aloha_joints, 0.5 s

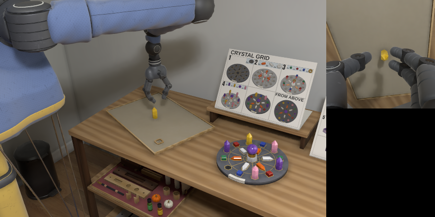R joints 88 24 -112 99 -68 -5 10, 725 -71 148, -1 -2 -100, -90 44 0, 36, tips 0 -30 177, 15 28 178, -15 29 178. Torso joints 902. Base. Camera -411 -1238 981, 62 62 -48, 68 -73 -7
[1.537, 0.424, -1.961, 1.719, -1.195, -0.094, 0.175, 0.24, 0.000, -0.030, 0.177, 0.015, 0.028, 0.178, -0.015, 0.029, 0.178, 0.902, 0.000, 0.000, 0.000]

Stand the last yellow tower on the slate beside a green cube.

[1.488, 0.353, -1.983, 1.652, -1.148, -0.123, 0.169, 0.24, 0.000, -0.030, 0.177, 0.015, 0.029, 0.178, -0.015, 0.029, 0.178, 0.901, 0.000, 0.000, 0.000]
